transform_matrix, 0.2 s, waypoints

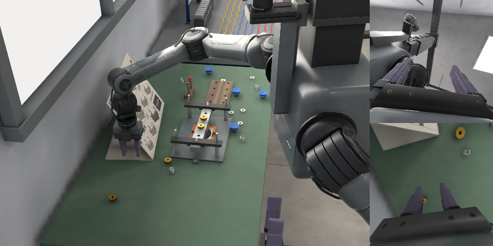R 520 -397 136, -1 0 -100, -98 18 1, 41. L 176 293 478, -10 -30 95, 20 93 32, 94. Base. Camera 378 992 1191, -3 -83 -56, -100 7 -4
right matrix: -0.183 -0.983 -0.005 0.520 -0.983 0.183 0.002 -0.397 -0.001 0.006 -1.000 0.136; gripper: 0.041
left matrix: 0.976 0.195 -0.099 0.176 -0.217 0.928 -0.303 0.293 0.033 0.317 0.948 0.478; gripper: 0.094
base: 0.000 0.000 0.000

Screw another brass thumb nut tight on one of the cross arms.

right matrix: 0.030 -1.000 0.003 0.558 -1.000 -0.030 -0.001 -0.351 0.001 -0.003 -1.000 0.123
left matrix: 0.976 0.195 -0.099 0.176 -0.216 0.928 -0.304 0.293 0.032 0.318 0.947 0.479
base: 0.000 -0.001 0.000
